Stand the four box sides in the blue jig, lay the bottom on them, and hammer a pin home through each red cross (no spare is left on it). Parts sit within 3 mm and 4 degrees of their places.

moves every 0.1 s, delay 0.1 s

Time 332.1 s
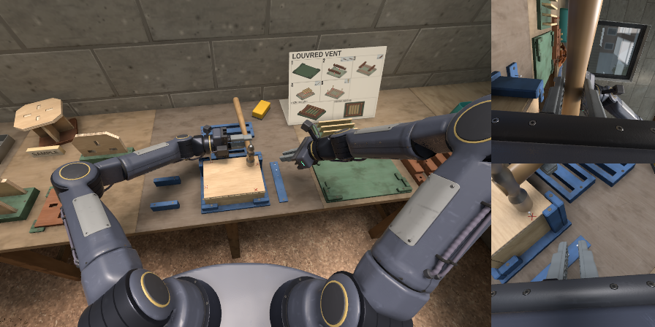C553 R532653369441571538554500584013e583552297 L504643381599501513501400500023e395615319 E500553

L501474499
L500476499
L500484499
L500491499
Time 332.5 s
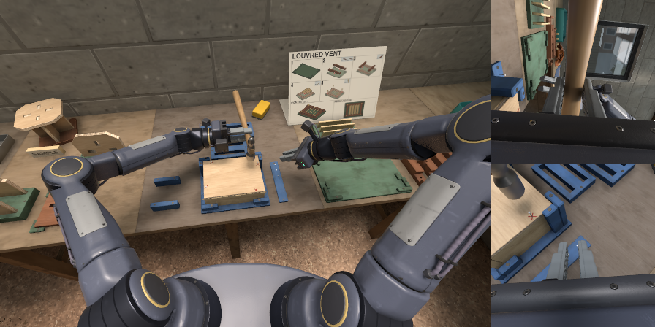C553 R532653369441571538554500584013e583552297 L504634381599501513501400500023e395609318 E500553

L500495499500500499500
hold
hold
L515486486490502499500
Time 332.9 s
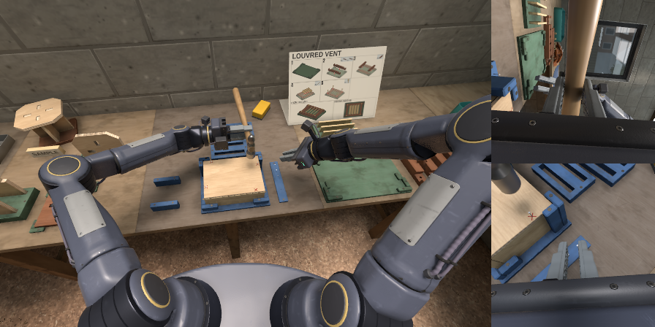C553 R532653369441571538554500584013e583552297 L504633381599500513500400500023e395609318 E500553

L529473472481503498500
L537466465477504498500
L532474471481504498500
L508516503502503499500
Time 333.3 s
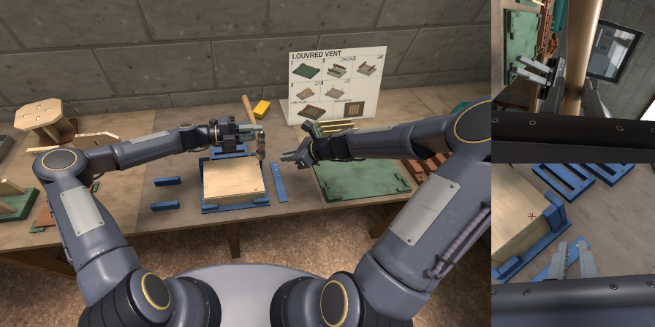C553 R532653369441571538554500584013e583552298 L516623370600501509499403526023e398599320 E500553

L481563538525501501500
L468584553533500502500
L489527516510499501500
L517455469481499500500
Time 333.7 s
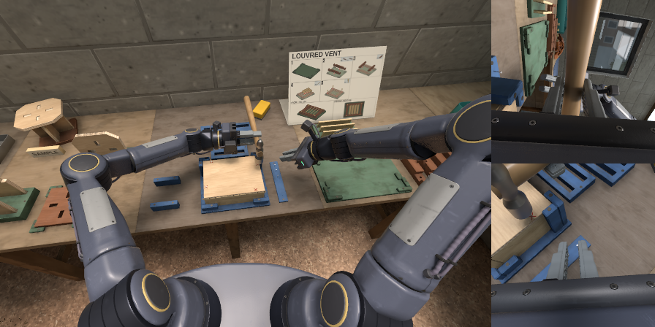C553 R532653369441571538554500584013e583552297 L510644383600498507498400499026e402617323 E500553

L531418444469500499500
L513464475486501499500
L485538524516501501500
L468583554533500502500
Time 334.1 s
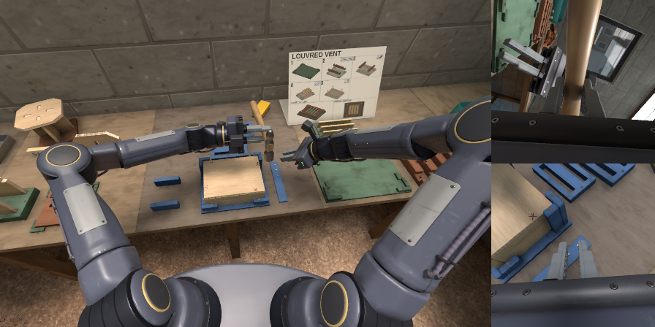C553 R532653370441571538554500584013e583552299 L516627373600501507499402521022e400607323 E500553

L485541524516500501500
L512466477486499499500
L530420445470500500500
L517451466482500500500
